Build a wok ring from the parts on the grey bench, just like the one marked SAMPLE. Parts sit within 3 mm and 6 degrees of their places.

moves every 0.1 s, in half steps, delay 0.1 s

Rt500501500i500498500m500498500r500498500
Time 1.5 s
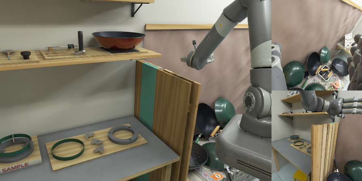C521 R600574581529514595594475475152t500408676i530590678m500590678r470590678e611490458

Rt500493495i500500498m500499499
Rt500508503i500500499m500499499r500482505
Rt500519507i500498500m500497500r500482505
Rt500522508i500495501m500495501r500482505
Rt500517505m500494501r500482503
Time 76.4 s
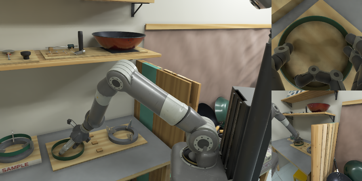C521 R410697515439577521532500595114t500435676i530571678m500573678r470475619e490568449

R500512500
hold
R500502500
hold
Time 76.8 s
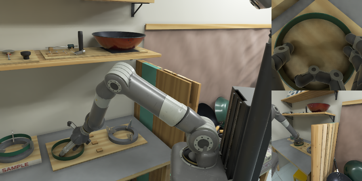C521 R410700515439577521532500595114t500435676i530571678m500573678r470475619e488570449

hold
Rt500491501m500504501
Rt500491500m500505500
Rt500491500m500506500
Rt500494500m500506500
Rm500506500
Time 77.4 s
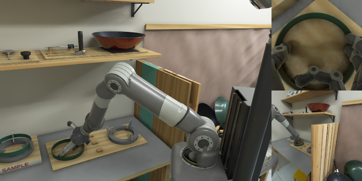C521 R410700515439577521532500595126t500427676i530571678m500577678r470475619e488571449

Rm500507499
Rm500509498
Rt500498500m500510497
Rt500493499m500512496
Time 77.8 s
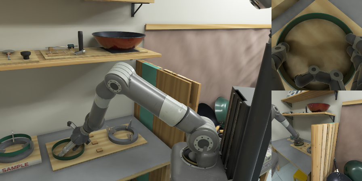C521 R410700515439577521532500595135t500424676i530571678m500582679r470475619e488570449

Rt500487498m500514495
R500500500502500501500t500485496m500516494
Rt500481494m500517493
Rt500479492m500517493
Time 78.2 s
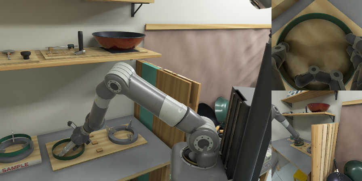C521 R410700515439576521532500595135t500424677i530571678m500582679r470475619e488571449

hold
hold
R499500497
R499500497
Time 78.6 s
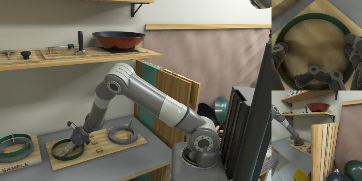C521 R410700515439576522532499595135t500420676i530571678m500579680r470475619e488571448

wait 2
R500494500
R503488502
R509480505497502501500
R516472509498504499500
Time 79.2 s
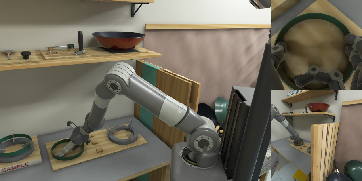C521 R410699515439576521532499595135t500419676i530571678m500578680r470475619e488570448

R539454520498512499500e533454507
R566436534499518497500
R585432545499522497500
R594442550498524496500
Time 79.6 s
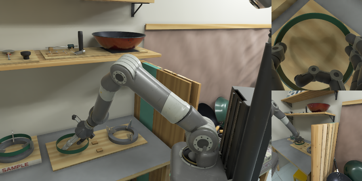C521 R419689519442577526540500592135t500419675i530571678m500578680r470475619e495560449

R597452549498526496500
R601458554499528497500
R602466552501528498500
R605472554501528498500
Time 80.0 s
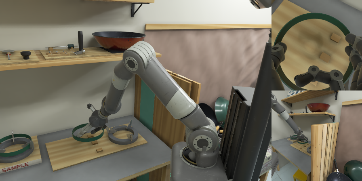C521 R440678531449578536558500582135t500419675i530571678m500578680r470475619e506549450

R605478554501530498500e531478506
R606486557501530498500e522486506
R606496557503530499500e506498506
R603506553503528502500
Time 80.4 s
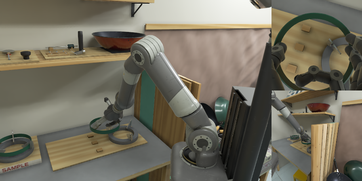C521 R464673543459578546574500567135t500419675i530571678m500578680r470475619e513544450

R597516549503526502500
R580526542504522500500
R551528527503516499500
R525526512
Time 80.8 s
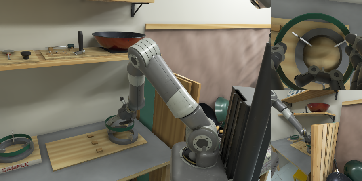C521 R485676555467577555586500551135t500419675i530571678m500578680r470475619e508548453

R510514506
hold
R500500500500502500500
hold
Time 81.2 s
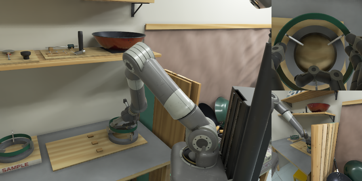C521 R488680557469577556587499548135t500419675i530571678m500578680r470475619e505551454

hold
hold
R501498498
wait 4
R502502501503500499500
